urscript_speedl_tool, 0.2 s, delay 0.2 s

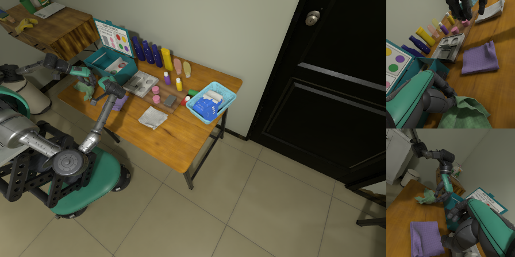R -497 676 654, -28 91 32, -60 -43 68, 40, tips 15 20 124, 21 74 125, 4 75 125, -12 75 122, -27 77 109. L -669 746 781, -1 100 0, -95 -1 -31, 0, tips 14 -39 125, 21 -52 126, 8 -51 126, -13 -47 122, -28 -49 109. Base. Camera 1528, -6 86 51, 100 7 0

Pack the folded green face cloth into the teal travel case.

speedl(in_tool([0.000, 0.000, 0.000, 0.00, 0.00, 0.00]), a=5) # right
rq_move(150) # right
set_thumb([0.000, 0.000, 0.000]) # right
set_index([0.000, 0.000, 0.000]) # right
set_middle([0.000, 0.000, 0.000]) # right
set_ring([0.000, 0.000, 0.000]) # right
set_little([0.000, 0.000, 0.000]) # right
speedl(in_tool([0.021, -0.027, 0.030, -0.02, 0.00, -0.41]), a=5) # left
rq_move(255) # left
set_thumb([0.000, 0.000, 0.000]) # left
set_index([0.000, 0.000, 0.000]) # left
set_middle([0.000, 0.000, 0.000]) # left
set_ring([0.000, 0.000, 0.000]) # left
set_little([0.000, 0.000, 0.000]) # left
set_base([0.000, 0.000, 0.00])
